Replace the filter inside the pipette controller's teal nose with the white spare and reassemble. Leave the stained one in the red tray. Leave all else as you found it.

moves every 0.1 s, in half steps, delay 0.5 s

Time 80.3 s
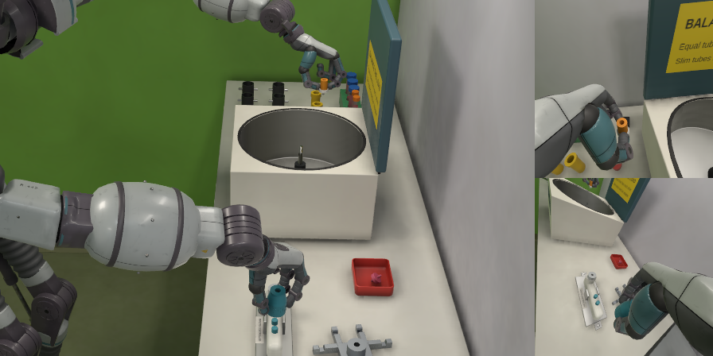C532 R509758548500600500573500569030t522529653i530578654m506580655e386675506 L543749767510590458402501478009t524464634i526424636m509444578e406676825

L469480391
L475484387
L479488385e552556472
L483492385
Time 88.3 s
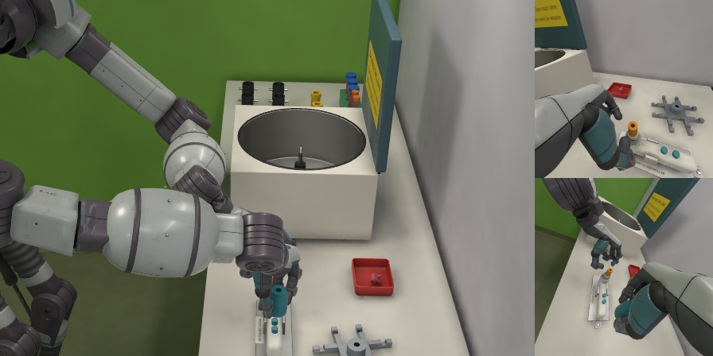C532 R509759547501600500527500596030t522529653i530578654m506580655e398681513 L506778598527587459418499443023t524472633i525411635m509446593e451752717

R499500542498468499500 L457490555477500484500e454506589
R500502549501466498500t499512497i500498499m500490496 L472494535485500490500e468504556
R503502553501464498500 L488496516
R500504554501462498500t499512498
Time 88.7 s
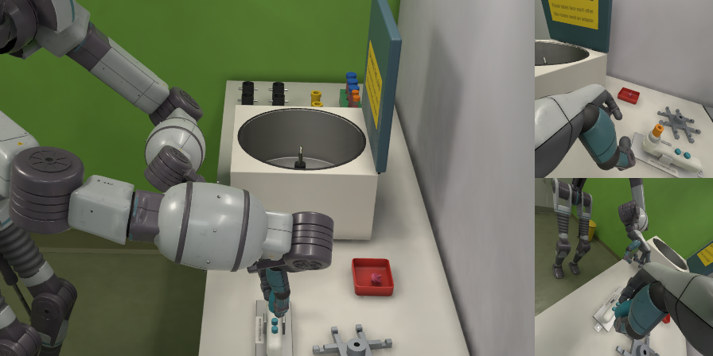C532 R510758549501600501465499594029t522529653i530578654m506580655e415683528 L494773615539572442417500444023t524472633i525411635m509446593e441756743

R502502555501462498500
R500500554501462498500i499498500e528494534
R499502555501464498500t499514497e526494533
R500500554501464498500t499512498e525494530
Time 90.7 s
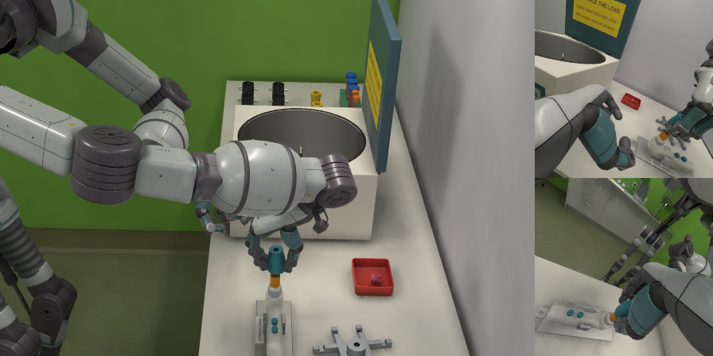C532 R510767588504600507404502527030t522529653i529578654m506580655e433685551 L488771623544562435417500444023t524472633i525411635m509446593e434757755

R500544500e502518510
R500540500e504514511
R500532500
R500526500
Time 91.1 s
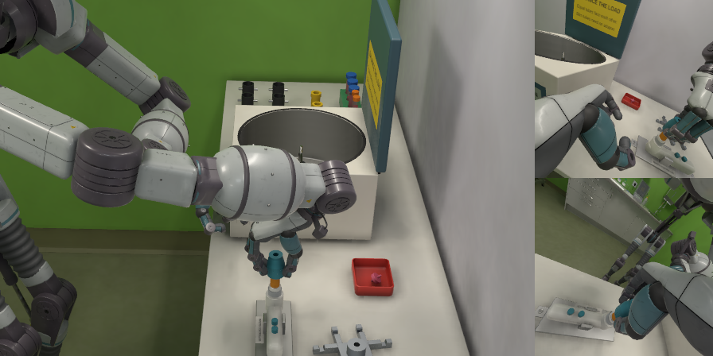C532 R509771588504600507404502527030t522529653i529578654m506580655e433688552 L488771623544562435417500444023t524472633i525411635m509446593e434757755

hold
R500508500t499514497i500497499
Rt498513497
Rt499515497i500496499
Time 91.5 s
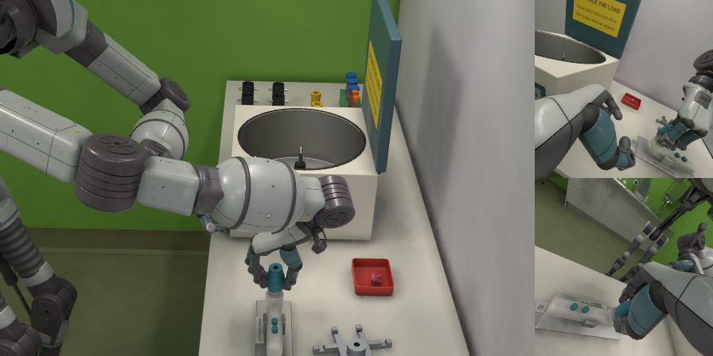C532 R510780588504600507404502527030t522529653i529578654m506580655e434692555 L488771623544562435417500444023t524472633i525411635m509446593e434757755

Rt499516496i500495499m501489496
Rt499508498i500498499m500494498
Rt500499500i499500500m500499500
Ri500501500m500501500
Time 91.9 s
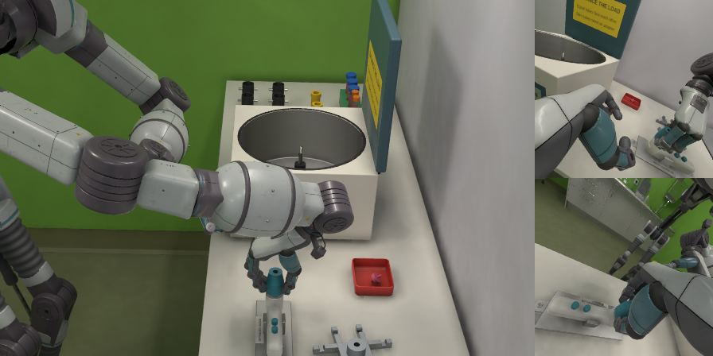C532 R509782588504600507404502527031t522529653i529579654m505581655e434694555 L488771623544562435417500444023t524472633i525411635m509446593e434757755

Rt500499500i500501500
Rt500499500i500501500m500501500
Ri500502500m500501500
Rt500495500i500506500m500505500
Ri500510500m500509499
Rt499497500
Rt499500500i500504500m500504500
Rt500502500
Rt500503500
Rm500499500
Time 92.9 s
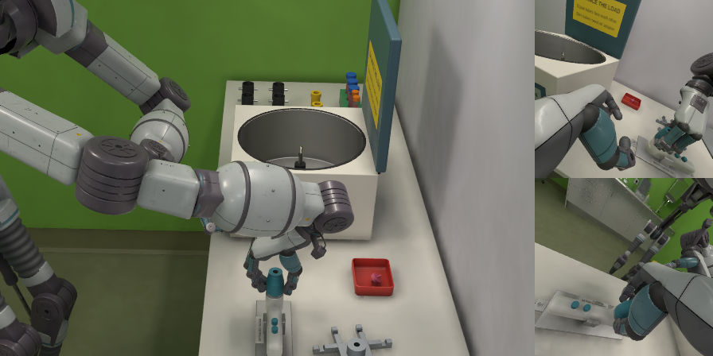C532 R510782588504600507404502527038t522525653i529583654m506585655e434694555 L488771623544562435417500444023t524472633i525411635m509446593e434757755

hold
R500500500497500501500
R503498504494502504500
R504498506491502505500
R504498506490502506500
R503498504493500505500t500502500i500498500m500497500
R501500503496494503500t500504500i500496500m500495500
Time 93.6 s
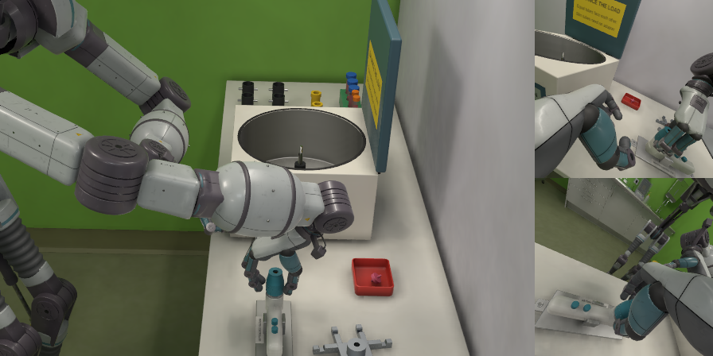C532 R510782588504600507404502527043t522526653i529589654m506590654e434694556 L488771623544562435417500444023t524472633i525411635m509446593e434757755

R501500498498490499500
R500500500500490500500t500504500i500496500m500495500
R500500500500492500500t500498500i500496500m500495500
R500502500500494500500i500496500m500495500
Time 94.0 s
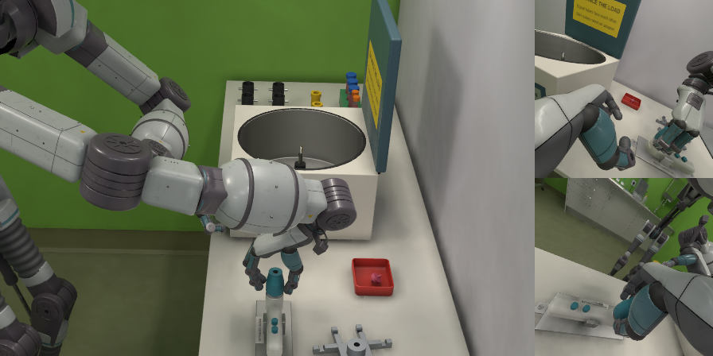C532 R510782589501600501404500528043t522526653i529589654m506590654e436694560 L488771623544562435417500444023t524472633i525411635m509446593e434757755

Ri501496500m500495500
R500500500500500500500t500503500i500499500m500499500
R500500500500528500500t501510499i500496499m500498499
R500502500500572500500t501517497i500492498m501496498e476508459
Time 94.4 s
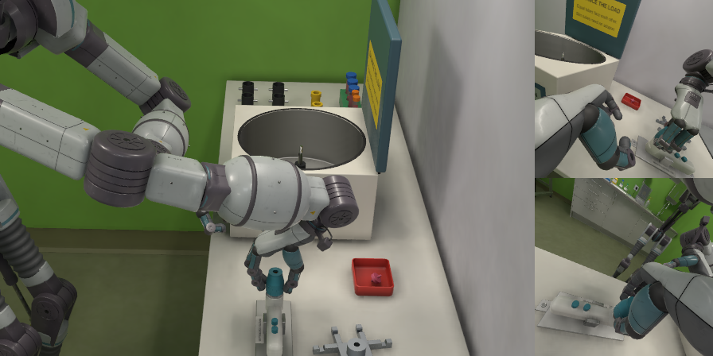C532 R510782589500600500403500523036t522529653i529585654m506585654e437693561 L488771623544562435417500444023t524472633i525411635m509446593e434757755

R498502499500606500500t501515497
R498500499502618501500t501515496i500491497m500495498e438508400
R497500501503620499500t501515497i499490497m500494498
R499500502503620499500e411502382
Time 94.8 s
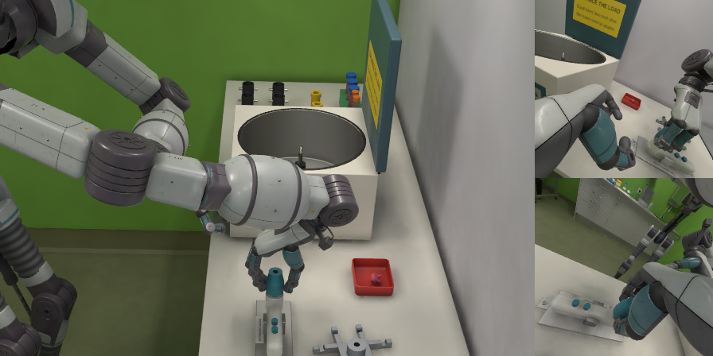C532 R510782589500600500402500522034t522528653i530582655m505581655e437694561 L488771623544562435417500444023t524472633i525411635m509446593e434757755

R499498502503618499500t502515497
R500498500504612497500e412484403
R502500501504602497500
R502498501504586497500e446454442
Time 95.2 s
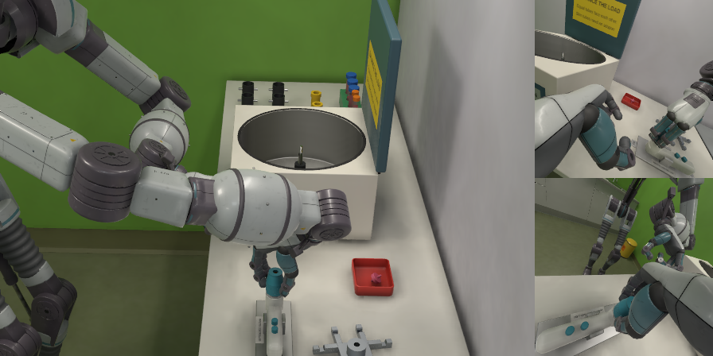C532 R510782589500600499440501580031t521531653i530582654m506581654e426695544 L488771623544562435417500444023t524472633i525411635m509446593e434757755

R502500501504574497500
R502500501502568496500e482432473
R502500501501560498500
R502498501501548498500
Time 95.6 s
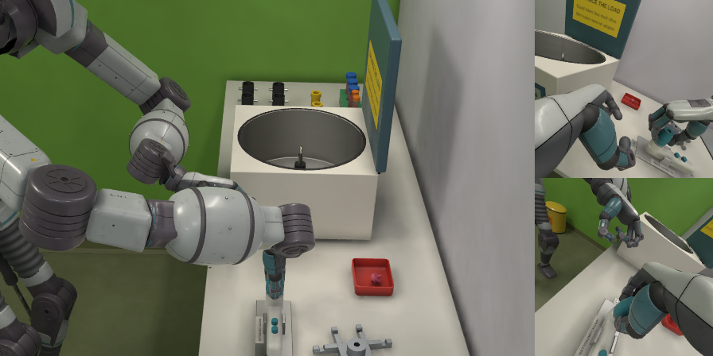C532 R510782590499600498515502599031t521531653i530582654m505581654e410692525 L488771623544562435417500444023t524472633i525411635m509446593e434757755

R502500501501540498500
R502500501501538498500
R502498501500538500500e513452511
R501500503500536500500e501484503
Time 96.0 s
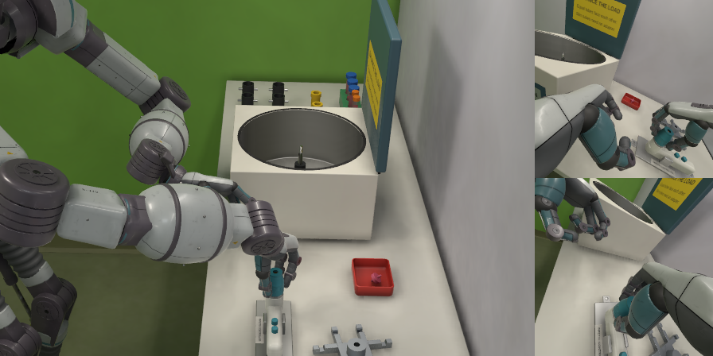C532 R510782590499600499562501579031t522530653i530582654m505581654e406680519 L488771623544562435417500444023t524472633i525411635m509446593e434757755

R501500503500540500500e486528488
R501500503500550500500e471570477
R502502501500562500500e465602476
R503500499501568498500
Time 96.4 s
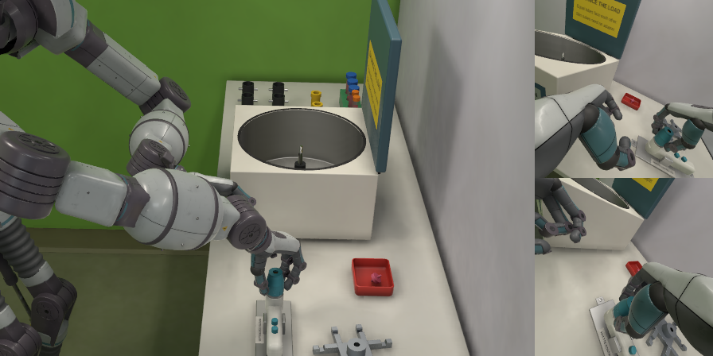C532 R510782590500600500582500558031t522530653i530582654m505581654e408669521 L488771623544562435417500444023t524472633i525411635m509446593e434757755

R504500497501578498500 L502498501
R503500499498590499500
R503502499497602501500e543544544
R503502499497612501500
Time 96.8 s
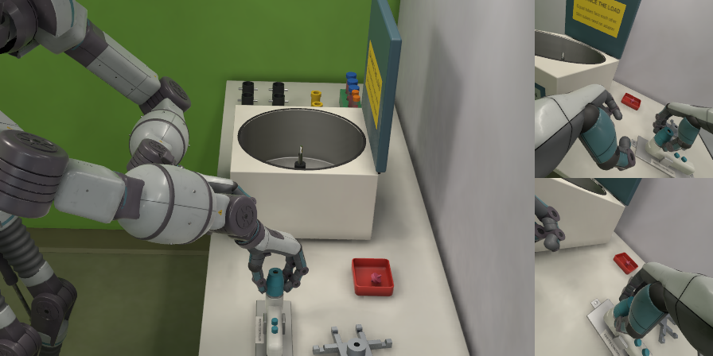C532 R510782590499600500595501530031t521530653i530581654m505581654e404679518 L488771623544562435417500444023t524472633i525411635m509446593e434758755

R504500497497618501500e570540575
R501502498497620501500e574536585
R501500498496604503500e568520580
R500500500496562503500
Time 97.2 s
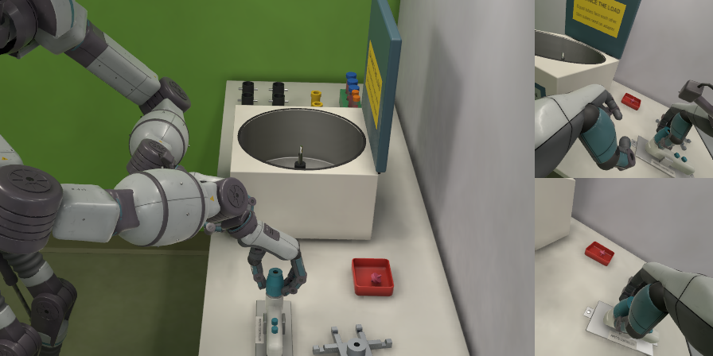C532 R511782590500600501597500475031t521530653i530582654m505581654e407691521 L488771623544562435417500444023t524472633i525411635m509446593e434757755

hold
R498500499
hold
Rt503514497i500493498m500496498
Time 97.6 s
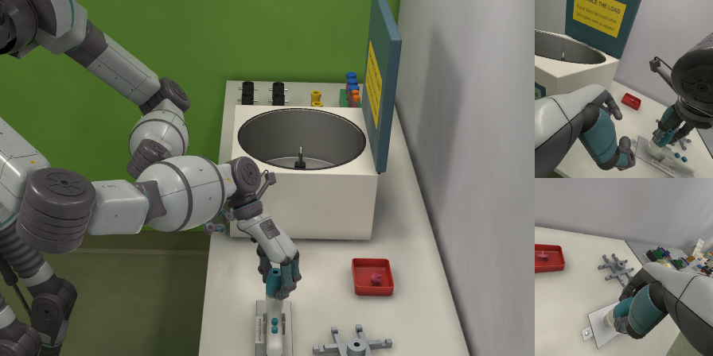C532 R511782590501600501549501413031t521530653i530581654m505581654e419698536 L488771623544562435417500444023t524472633i525411635m509446593e434757755

R500500500499502502500t501506499i500497499m500498499
R500500500500506500500t499500500i500501500m500501500
R500500500500508500500t500499500
R498500499500508500500t500499500m500501500
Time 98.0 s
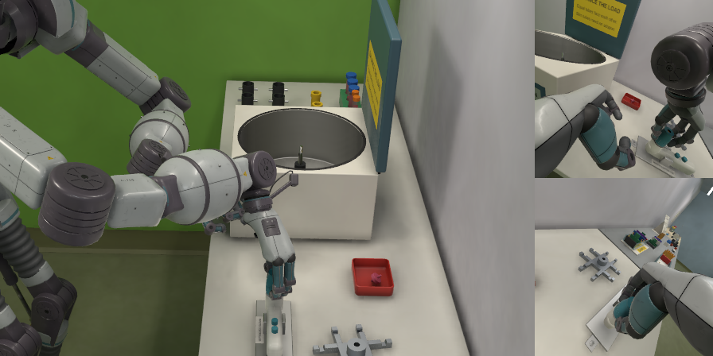C532 R511782590501600500533500406031t520530653i530581654m505581654e422698538 L488771623544562435417500444023t524472633i525411635m509446593e434757755

R498502499499506502500t500499500i500501500m500501500
R500502500499506502500t500498500i500502500m500502500
R500500500500502500500t501496500i500506500m500506500
R500500500500496500500i500506500m500507500
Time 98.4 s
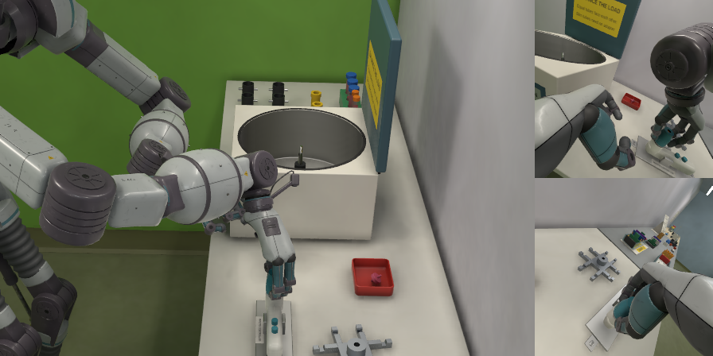C532 R511782590501600500531500405033t520529653i530582654m505582654e422699539 L488771623544562435417500444023t524472633i525411635m509446593e434757755

R500500500500460500500t501499500e481478471
R501500503500418500500t501501500
R498498499501388498500t501502500e438454418
R496500500503380499500m501500500
